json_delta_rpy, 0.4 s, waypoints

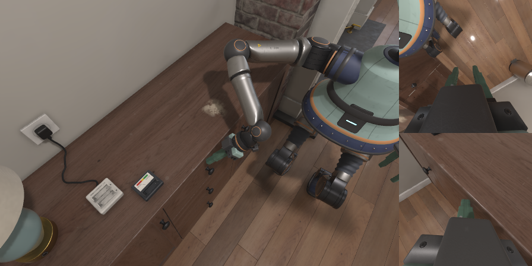R 541 -333 175, 51 -49 -70, -72 -69 -4, 0. L 331 126 346, 0 1 -100, 58 82 0, 35. Camera 842 -100 932, -41 -38 -83, -63 78 -4

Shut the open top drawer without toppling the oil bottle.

{"right": {"position": {"x": -7.9, "y": -11.7, "z": -0.1}, "rotation": {"roll": -1.6, "pitch": 0.9, "yaw": -2.7}}, "left": {"position": {"x": -1.1, "y": -0.7, "z": 0.6}, "rotation": {"roll": 0.2, "pitch": 0.1, "yaw": 0.2}, "grip": 0.44}}
